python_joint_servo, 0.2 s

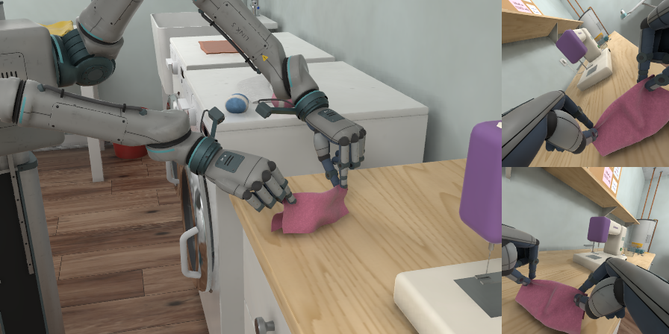R joints 100 -19 65 59 30 38 -67, 592 350 864, 21 60 -77, 93 11 34, 0, tips 21 42 122, 22 56 121, 6 28 81, -8 26 73, -17 29 64. L joints 144 15 -36 100 -83 36 51, 580 487 862, 27 4 -96, -96 -11 -27, 0, tips 21 -39 123, 21 -54 121, 5 -28 81, -8 -26 73, -17 -29 64. Torso joints 678. Camera 1257 -141 1269, -78 50 -38, 54 84 -1
right.servo_j([1.745, -0.340, 1.126, 1.023, 0.523, 0.671, -1.161])
right.gripper.move(0.000)
right.move_thumb(0.021, 0.042, 0.122)
right.move_index(0.022, 0.056, 0.121)
right.move_middle(0.006, 0.028, 0.081)
right.move_ring(-0.008, 0.026, 0.073)
right.move_little(-0.017, 0.029, 0.064)
left.servo_j([2.522, 0.254, -0.625, 1.744, -1.454, 0.623, 0.894])
left.gripper.move(0.000)
left.move_thumb(0.021, -0.039, 0.123)
left.move_index(0.021, -0.054, 0.121)
left.move_middle(0.005, -0.028, 0.081)
left.move_ring(-0.008, -0.026, 0.073)
left.move_little(-0.017, -0.029, 0.064)
torso.move(0.678)

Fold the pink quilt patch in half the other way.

right.servo_j([1.748, -0.337, 1.124, 1.038, 0.497, 0.682, -1.142])
right.move_thumb(0.021, 0.044, 0.121)
right.move_index(0.021, 0.053, 0.121)
right.move_middle(0.005, 0.028, 0.081)
right.move_ring(-0.009, 0.026, 0.072)
right.move_little(-0.017, 0.030, 0.065)
left.servo_j([2.525, 0.259, -0.627, 1.745, -1.466, 0.631, 0.891])
left.move_index(0.021, -0.053, 0.121)
left.move_ring(-0.009, -0.026, 0.072)
left.move_little(-0.017, -0.029, 0.065)
